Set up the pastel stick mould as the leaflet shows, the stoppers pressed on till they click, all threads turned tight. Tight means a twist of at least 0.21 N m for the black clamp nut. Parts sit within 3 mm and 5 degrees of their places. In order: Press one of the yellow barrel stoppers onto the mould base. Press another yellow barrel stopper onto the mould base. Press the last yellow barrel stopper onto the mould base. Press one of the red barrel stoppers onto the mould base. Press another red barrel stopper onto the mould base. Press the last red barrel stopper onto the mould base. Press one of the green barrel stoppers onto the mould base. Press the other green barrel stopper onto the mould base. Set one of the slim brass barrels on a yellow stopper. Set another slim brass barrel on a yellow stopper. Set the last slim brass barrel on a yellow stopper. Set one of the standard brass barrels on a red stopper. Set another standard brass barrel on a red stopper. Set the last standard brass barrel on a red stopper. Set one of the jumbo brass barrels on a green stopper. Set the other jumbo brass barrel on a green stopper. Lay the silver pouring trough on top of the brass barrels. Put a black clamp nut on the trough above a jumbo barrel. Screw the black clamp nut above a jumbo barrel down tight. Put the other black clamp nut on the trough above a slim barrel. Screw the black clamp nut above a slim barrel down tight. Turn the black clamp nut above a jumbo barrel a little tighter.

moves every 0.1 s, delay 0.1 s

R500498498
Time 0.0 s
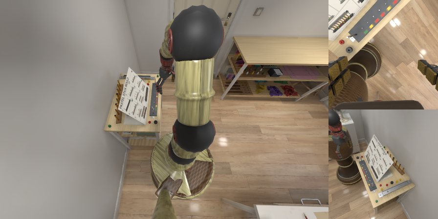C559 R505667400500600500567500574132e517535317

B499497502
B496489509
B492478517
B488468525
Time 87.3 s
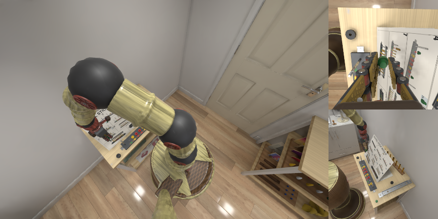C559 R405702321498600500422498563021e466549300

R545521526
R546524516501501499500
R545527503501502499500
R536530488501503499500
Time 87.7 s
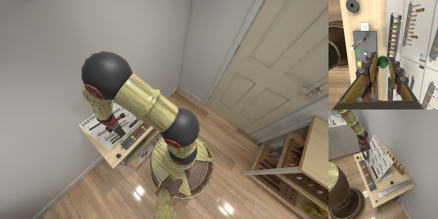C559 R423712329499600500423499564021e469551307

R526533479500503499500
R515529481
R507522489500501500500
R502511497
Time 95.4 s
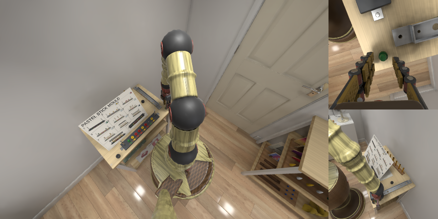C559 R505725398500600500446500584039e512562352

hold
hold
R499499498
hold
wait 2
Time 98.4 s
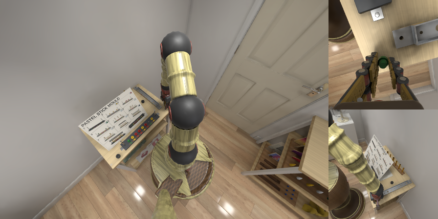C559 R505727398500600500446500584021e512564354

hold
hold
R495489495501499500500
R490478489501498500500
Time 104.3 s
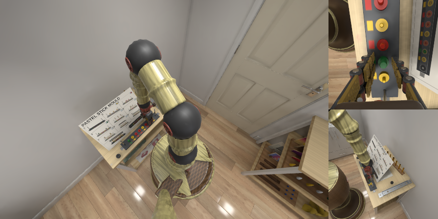C559 R468730362500600500426500567036e485561337

R500472501500500500493
R495459511
R491454521500501500500
R490453533500502500500
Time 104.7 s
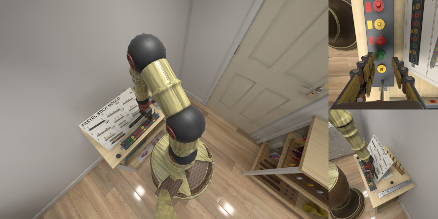C559 R466718365500600500426500567036e489554332

R492456539500502500500
R497462546
R500469550
R496478553
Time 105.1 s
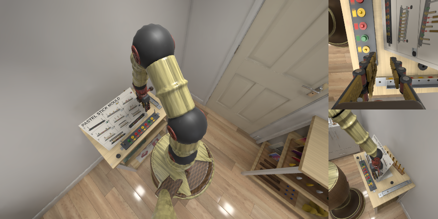C559 R464701382499600500427499568029e495547328

R488486554501499500500
R477492552
R468495548501498500500
R462498543
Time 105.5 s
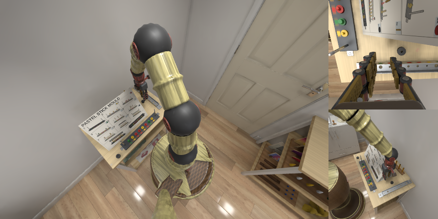C559 R457696403499600500426499568029e493551337

R459499541501499501500
R457502537502499501500
R454504533
R451510527
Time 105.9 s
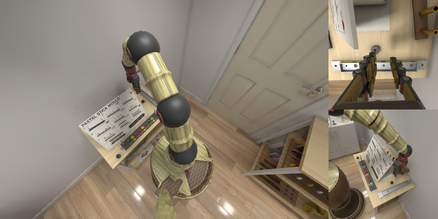C559 R440697420499600501425499566029e484561348

R449514522
R448518516
R449518512501501502500
R459516508
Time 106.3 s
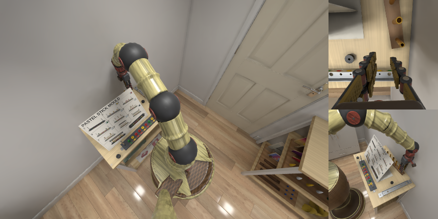C560 R420703429500600501425499566029e473575355

R472511505
R487505502
hold
R500498498501500501500
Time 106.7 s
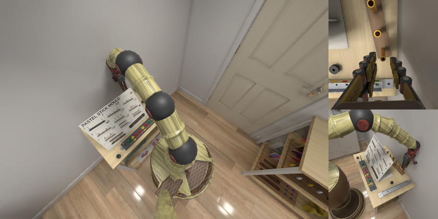C560 R410708432499600501426498567029e466584358

hold
R500501498
R500510498
R499520497
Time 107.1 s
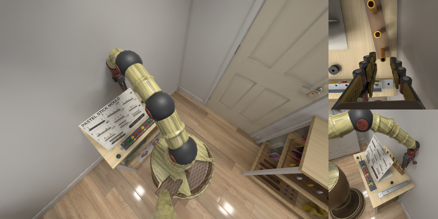C559 R409709431498600502426497567029e465584358

R499525497
R500523498
R501514499
hold
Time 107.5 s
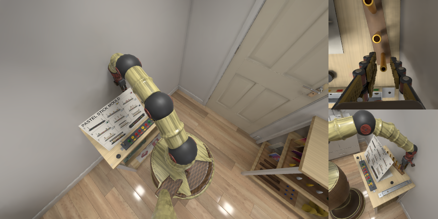C560 R409719431498600501426498567029e464590360

hold
R501498498500500500471
Re496503504
hold
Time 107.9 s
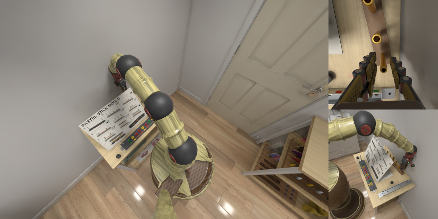C559 R409719431498600502426498567029e463590360

hold
hold
hold
hold
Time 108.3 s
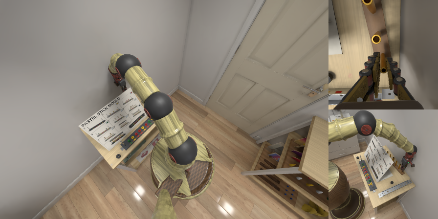C560 R409719431498600502426498567012e463590360

R501498499
hold
hold
R501497499
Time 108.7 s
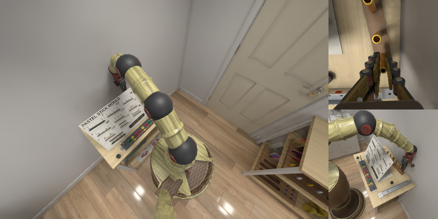C560 R409719431498600501426498567011e463590360

R501492499
R501486499
R501478499
R501475499
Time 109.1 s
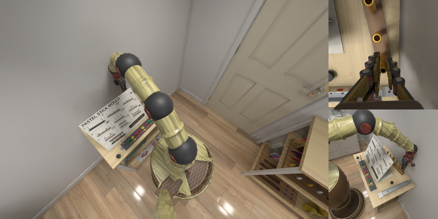C560 R409716431498600502426497567011e464588360

R500481500
hold
hold
R500499499
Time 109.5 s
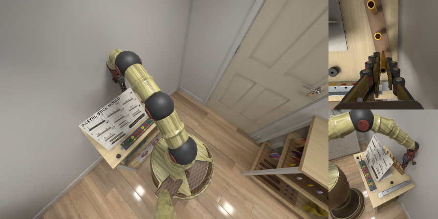C559 R409711431498600501426498567011e465585359

R502497498
R511491496
R523485493500499500500
R536479490
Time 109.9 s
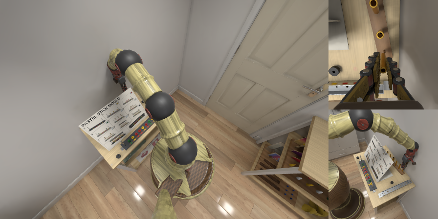C560 R412709430498600502426497567011e466583358

R546478487500498500500
R550478484
R549480480499499499500
R547484475
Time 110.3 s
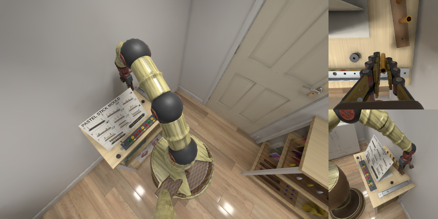C559 R429701425497600502424496565011e476570353

R545489470499500498500
R543494465
R541498462
R539501458499501499500
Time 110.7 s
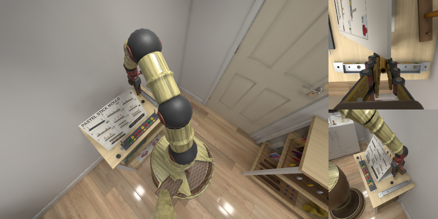C559 R448698412498600502424497565011e486558345

R537502456
R533503454499501499500
R528504452499501499500
R520507449499501499500
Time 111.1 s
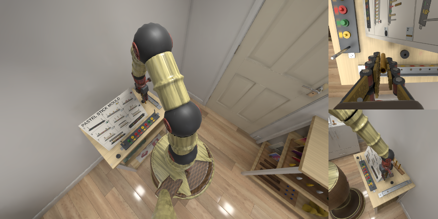C559 R462699395498600502425498566011e493550336

R514511448499501499500
R514518451
R518522459
R519521472
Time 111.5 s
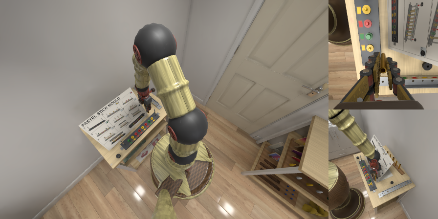C559 R468706375500600501426499567011e496547328

R517515484499500500500
R510507493
hold
hold
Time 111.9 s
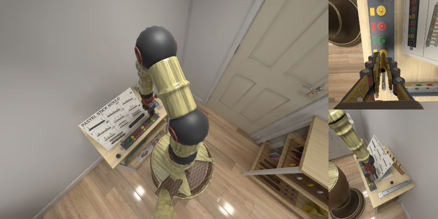C559 R473712369499600500426499567011e496549329

R501498499
hold
hold
hold
R501499500
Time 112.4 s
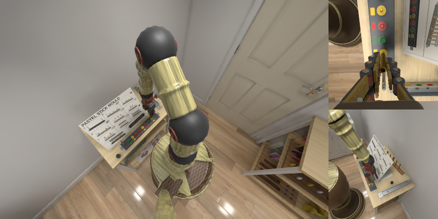C559 R473712369500600500426500567011e496549329

hold
hold
R501498499
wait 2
R501500499
R501502499500500501500
R501503499
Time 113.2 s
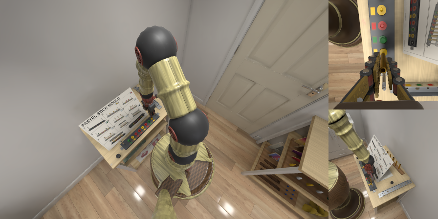C559 R474712369500600500426500567011e496549329

R501506499
R501510499
R501511499
hold
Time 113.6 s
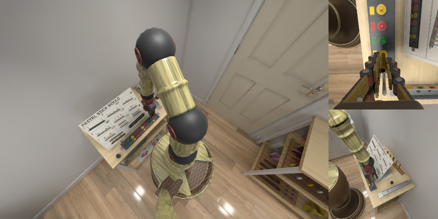C559 R474716369499600500426499567011e496551331

hold
hold
R501499499500500500517
hold
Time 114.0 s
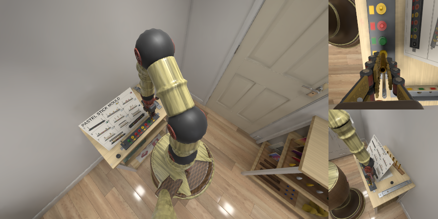C559 R474717369499600501426499567011e495552332

hold
hold
hold
hold
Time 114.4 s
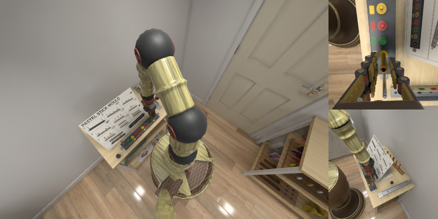C559 R474717369499600500426499567027e495552332

hold
hold
R500492499
R500480499
R498465500
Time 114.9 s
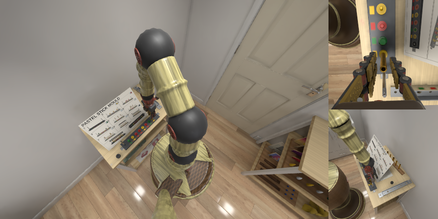C559 R474715369499600500426499567028e495551332

R494453501
R484450502
R470453505
R460458507
